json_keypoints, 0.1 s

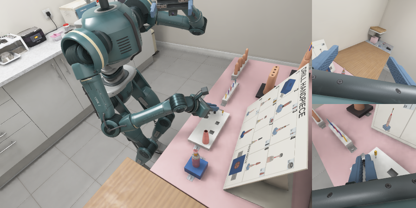R 524 -37 853, 53 64 -55, 77 -64 0, 7. L 372 -69 1273, 34 -94 -7, -94 -35 6, 110. Base. Camera 661 -654 1471, -44 60 -67, 87 46 -16
{"right": {"points": [460.0, -113.9, 919.3, 513.5, -28.3, 852.9, 534.5, -45.9, 852.9]}, "left": {"points": [330.4, 43.2, 1281.4, 310.8, -91.8, 1277.3, 432.4, -46.6, 1268.9]}, "base": [0.0, 0.0, 0.000]}

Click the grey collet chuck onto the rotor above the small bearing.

{"right": {"points": [460.2, -118.1, 936.3, 516.6, -34.9, 869.9, 531.9, -47.8, 869.9]}, "base": [-0.1, 0.1, 0.000]}
